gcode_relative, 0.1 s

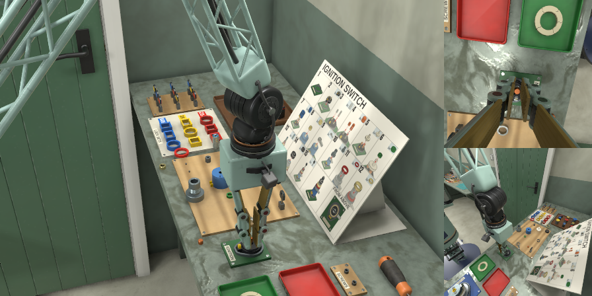R 671 246 60, 0 0 -100, -100 1 0, 11. Base. Camera 348 -676 938, 23 80 -55, 96 -28 -2

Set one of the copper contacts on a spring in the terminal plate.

G91 G1 X-0.7 Y1.2 Z-1.9 A0.0 B0.0 C0.0 S8.6
